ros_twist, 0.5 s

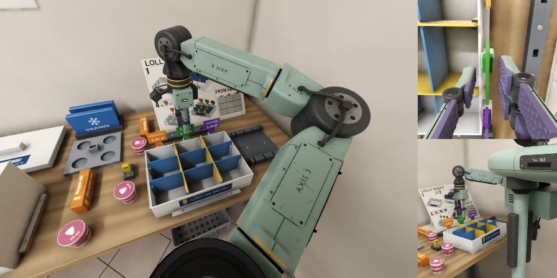R 667 73 126, 0 0 -100, 94 34 0, 25. Base. Head -1 44. Camera 238 -1 475, 72 -1 -70, -2 -100 0

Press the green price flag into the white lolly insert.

twist: {linear: {x: -0.046, y: -0.144, z: 0.092}, angular: {x: 0.00, y: 0.00, z: 0.00}}
gripper: {position: 0.054}
cmd_vel: {linear: {x: 0.000, y: 0.000}, angular: {z: 0.000}}
head: {pan: 0.00, tilt: 0.00}
